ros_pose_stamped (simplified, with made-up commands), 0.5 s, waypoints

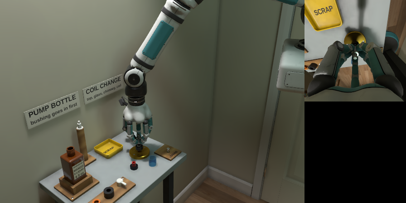R 604 222 68, 0 0 -100, -99 -16 0, 17, tips 0 -16 146, 15 -4 146, 10 13 146, -10 13 146, -16 -6 146. Camera 169 1004 641, 39 -82 -43, -91 -42 -3
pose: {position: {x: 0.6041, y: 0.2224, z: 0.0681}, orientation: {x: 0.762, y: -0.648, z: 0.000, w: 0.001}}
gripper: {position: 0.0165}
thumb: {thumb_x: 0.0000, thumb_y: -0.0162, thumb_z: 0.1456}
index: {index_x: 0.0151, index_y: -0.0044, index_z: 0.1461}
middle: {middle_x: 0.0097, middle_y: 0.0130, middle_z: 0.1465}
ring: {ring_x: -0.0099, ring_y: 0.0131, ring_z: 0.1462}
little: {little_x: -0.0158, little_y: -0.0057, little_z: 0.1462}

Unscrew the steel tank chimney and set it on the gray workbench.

pose: {position: {x: 0.6225, y: 0.1613, z: 0.0675}, orientation: {x: 0.760, y: -0.650, z: 0.001, w: 0.000}}
gripper: {position: 0.0013}
thumb: {thumb_x: 0.0000, thumb_y: -0.0114, thumb_z: 0.1427}
index: {index_x: 0.0064, index_y: 0.0007, index_z: 0.1412}
middle: {middle_x: 0.0047, middle_y: 0.0040, middle_z: 0.1415}
ring: {ring_x: -0.0049, ring_y: 0.0064, ring_z: 0.1423}
little: {little_x: -0.0068, little_y: -0.0026, little_z: 0.1411}
